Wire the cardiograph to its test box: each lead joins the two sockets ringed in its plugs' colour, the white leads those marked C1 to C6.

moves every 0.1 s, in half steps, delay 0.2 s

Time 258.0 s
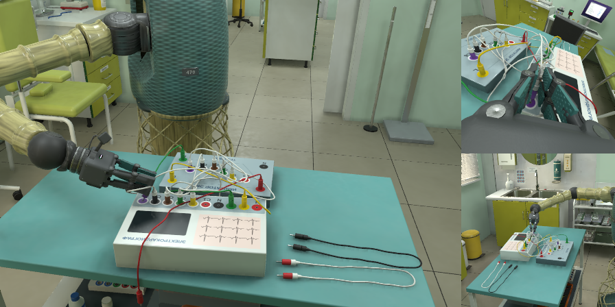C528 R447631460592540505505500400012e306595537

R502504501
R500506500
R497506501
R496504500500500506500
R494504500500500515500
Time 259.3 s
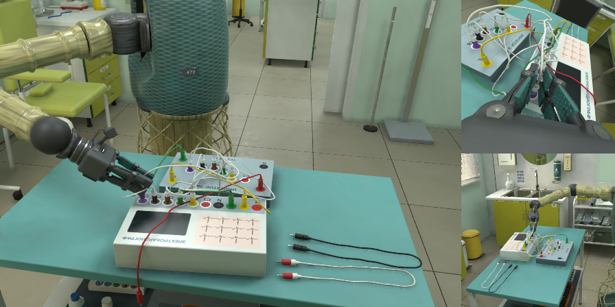C528 R445632460581558505506500400012e307587535

R494502500500500504500
hold
hold
hold
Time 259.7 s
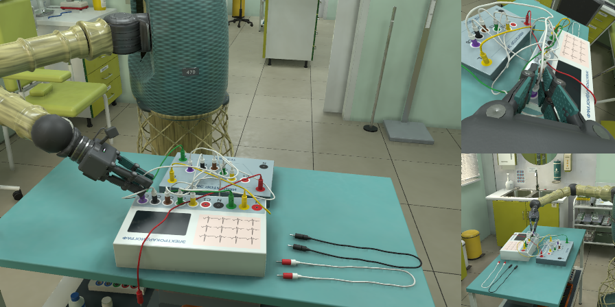C528 R445632460580559505506500400012e307586535

R500506500
R502510501
R504512502
R504516502
R504518502
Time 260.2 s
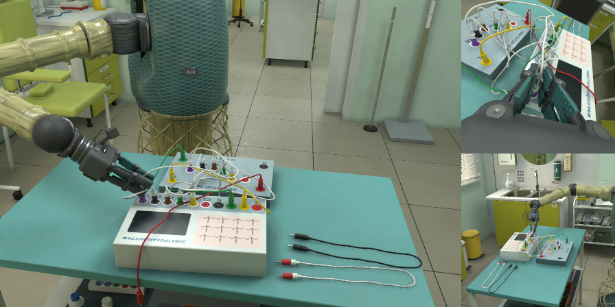C528 R445632460580560504505500400012e308586534

R506520500
R506518500
R506516500
hold
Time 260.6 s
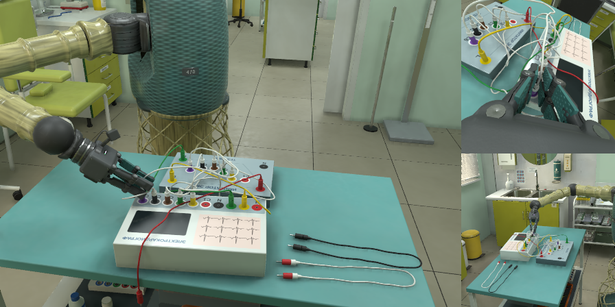C528 R445634460580560504505500400012e308586534

hold
R504508502
R504502502
R502498501
hold
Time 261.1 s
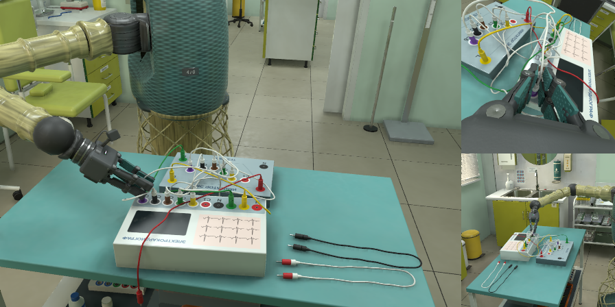C528 R445634460580560504505500400012e308586534

hold
R504500502500500500510
R502500501500500500507
hold
hold
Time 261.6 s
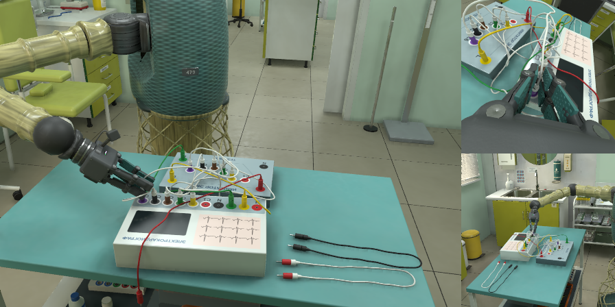C528 R445633460580560505506500400021e308586534

hold
R493494501
R481484499
R470470499
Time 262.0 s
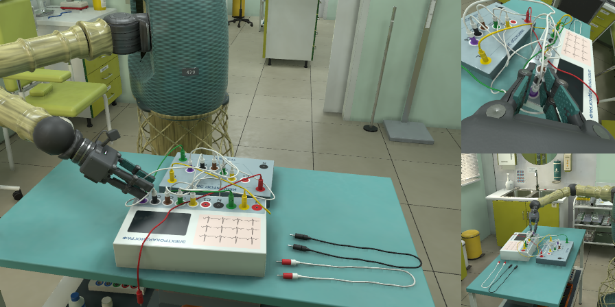C528 R444633460580560505506500400019e307586534

R466456499499500502500
R477440499500502506500e489478511
R496428498500504511500e501474498
R520430498500504515500
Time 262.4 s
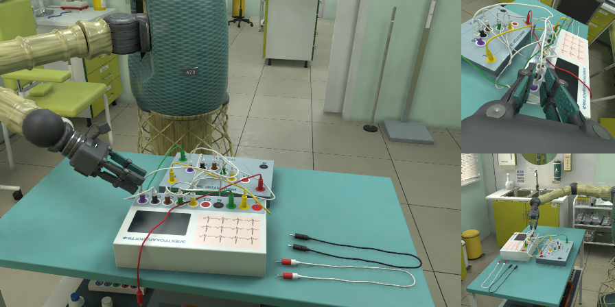C528 R438626459579561504505500400019e304583538

R541442495499504517517
R564464492499506519500
R582486490499506519500
R597498490501506520500
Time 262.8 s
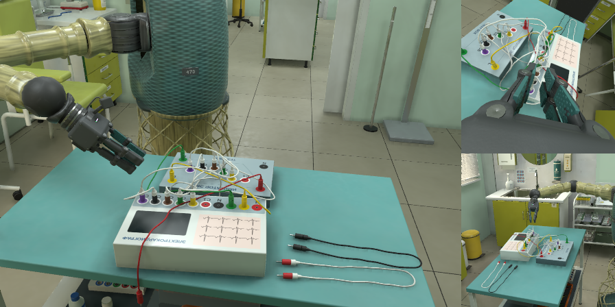C528 R446612458571571501501500400035e311575531

R606502489501506520500
R609504488501506520500
R606504489501508520500e602468436
R606502489499508519500e606466442
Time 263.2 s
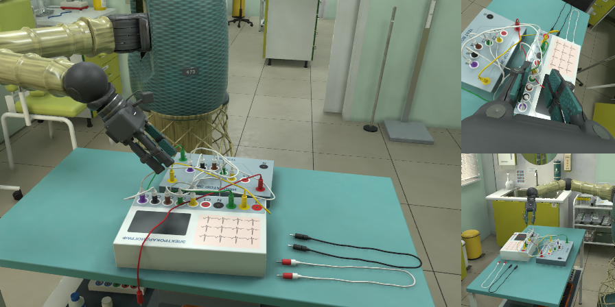C528 R465612456561579499497501400036e330568516

R604504489499506519500e611468446
R606502489501506520500
R606506489501506520500
R604504489501508520500
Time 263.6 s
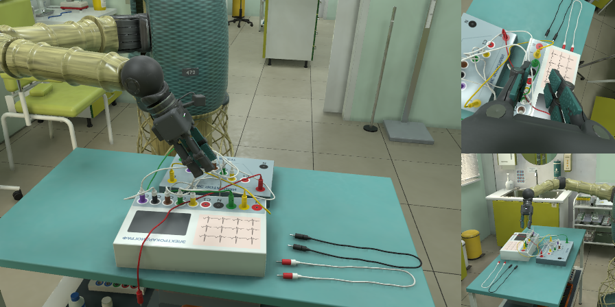C528 R488613453549587497493501400036e354561504

R604502489501508520500
R607504488501506520500
R607510488501506520500
R601522490502508520500
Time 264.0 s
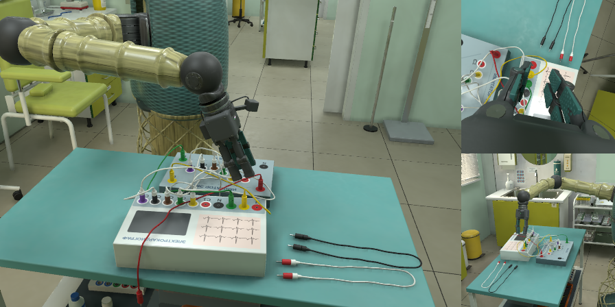C528 R511614450535594496487501401036e383554497

R595538489502508520500
R584558489502506520500
R575572492502506520500
R562580495502506520500
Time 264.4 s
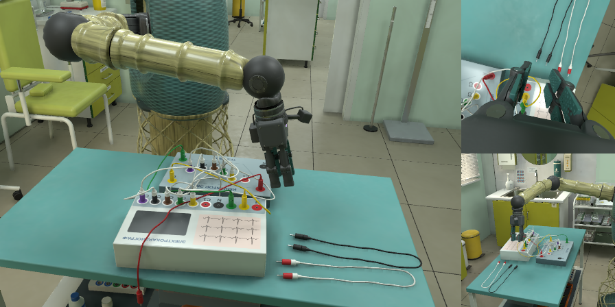C528 R532620448520598497482501402036e414554496

R552582495501506518500
R539572494501506513500
R529560497502504512500
R520542498501502509500
